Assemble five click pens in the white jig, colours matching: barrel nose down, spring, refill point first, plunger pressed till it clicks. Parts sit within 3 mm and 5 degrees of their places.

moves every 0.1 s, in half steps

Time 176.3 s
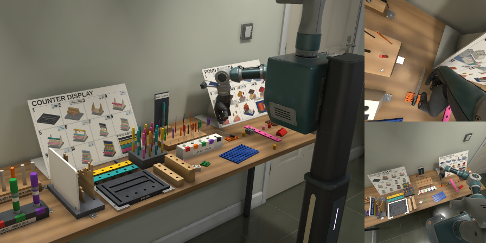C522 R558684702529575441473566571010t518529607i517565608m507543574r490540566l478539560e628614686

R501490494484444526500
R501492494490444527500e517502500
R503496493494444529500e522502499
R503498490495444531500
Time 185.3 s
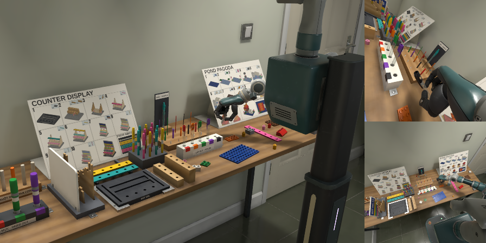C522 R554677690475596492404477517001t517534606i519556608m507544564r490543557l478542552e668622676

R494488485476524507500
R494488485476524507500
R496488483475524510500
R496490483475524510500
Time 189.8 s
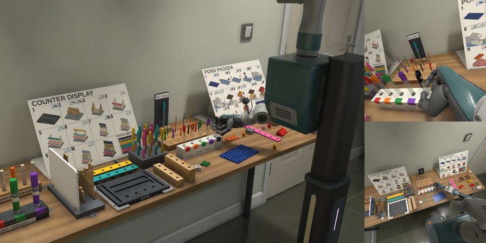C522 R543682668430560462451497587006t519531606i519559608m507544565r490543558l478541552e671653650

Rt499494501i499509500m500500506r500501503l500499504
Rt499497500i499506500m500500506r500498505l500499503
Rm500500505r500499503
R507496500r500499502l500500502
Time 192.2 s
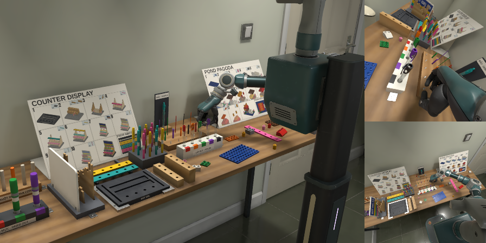C522 R536682684506600496410504457004t518533606i518561607m507544574r490540566l479540560e633627682

R479506498511442509500
R479506498511444512500
R479508498510444515500
R482512498506456513500
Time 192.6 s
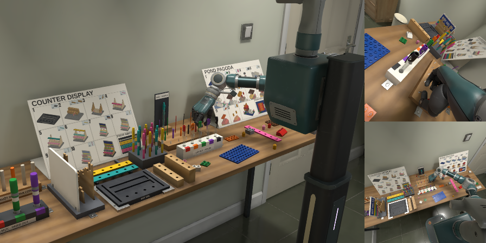C522 R531684685496600505436501423004t518533606i518561607m507544574r490540566l479540560e623628680

R486518498503474508500
R490516497502488503500
R495508496501496502500
R498500497501498502500
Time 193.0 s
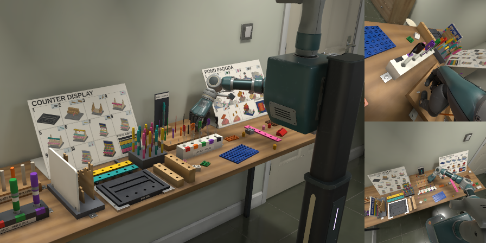C522 R529687685492600505446500416004t518533606i518561607m507544574r490540566l479540560e619630679

hold
hold
R503508500
R507518503502502499500
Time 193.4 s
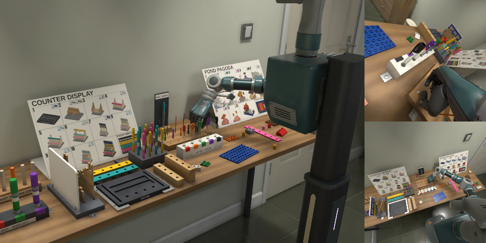C522 R529687685491599505447500415004t518533606i518561607m507544574r490540566l479540560e619630679

R506522501
R502518499
R499510496
hold
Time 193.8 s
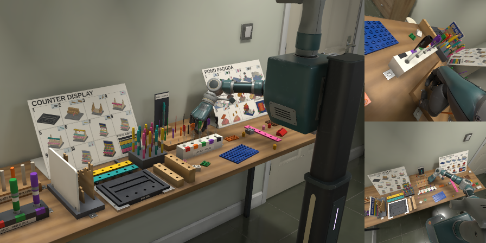C522 R529691686492599506446500416004t518533606i518561607m507544574r490540566l479540560e619631678

hold
hold
Rt500504500i500496500
hold
Ri501495500
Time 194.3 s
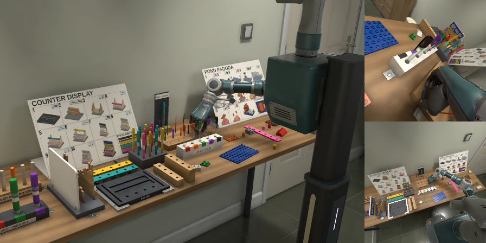C522 R529691686492599506446500416000t518536606i518558608m507544574r490540566l479540560e619632678

Rt500502500i501495500
Ri501495500
Rt500502500i500496500
Rt500503500i500497500
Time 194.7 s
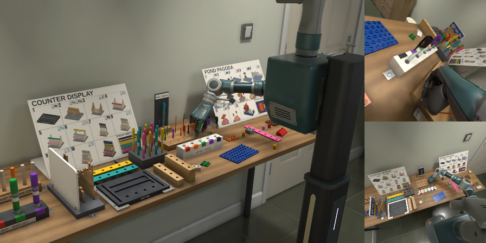C522 R529691686492599506446500416000t518538607i519553608m507544574r490540566l479540560e619632678

Rt500500499i500499499
Rm500500499r500500498l500500499
Rt500502499i500497499m500500498r500500497l500500498
Rt500502499i500498499m500500497
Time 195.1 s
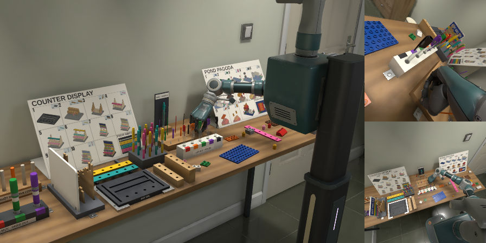C522 R529691686492599506446500416000t518538606i519552608m507544573r490540565l478540559e619631678

Rr500500498l501500498
hold
hold
R500482497
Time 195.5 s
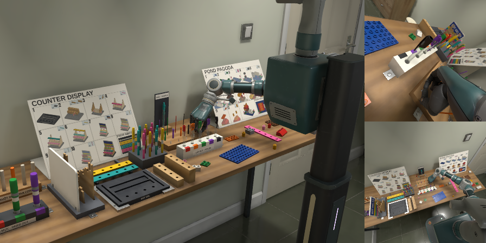C522 R529691685492599506446500416000t517538606i519552608m507544571r490540563l479540557e619631678

R500462497e505480511
R504440495e512472516
R505424489e514470517
R512414482498500501500e522470517
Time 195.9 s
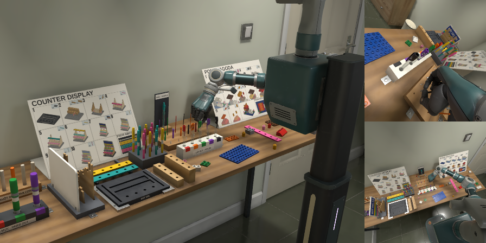C522 R530677684491599506446500416000t517538606i519552608m507544571r490540563l479540557e622626681

R519412475
R526420464
R532428455
R539444448
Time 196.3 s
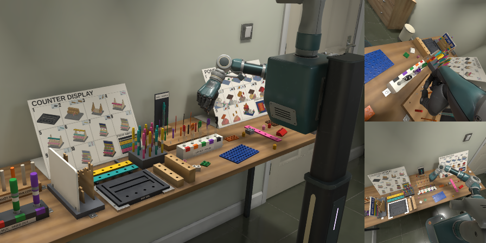C522 R537661676491599506446500416000t517538606i519552608m507544571r490540563l479540557e630621684

R539458448
R532478455
R523496469
R510502483
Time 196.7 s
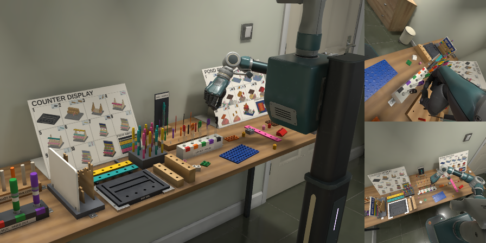C522 R543657668491599505446500416000t517538606i519552608m507544571r490540563l479540557e637620685

R503502493
hold
hold
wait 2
R503510498499500498500
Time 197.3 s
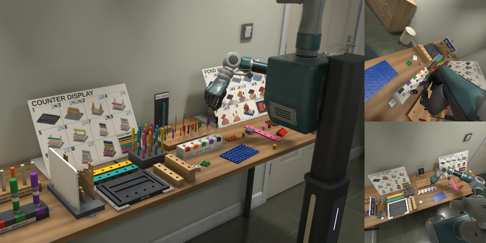C522 R543657668491599505446500416000t517538606i519552608m507544571r490540563l479540557e638620684

R506520498498500497500
R506520498e504500499
R503516498
R500516497
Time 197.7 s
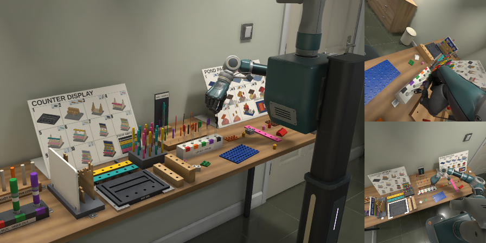C522 R545661668493600504446499416000t517538606i519552608m507544571r490540563l479540557e639620684

R500518497
R500512497
hold
hold
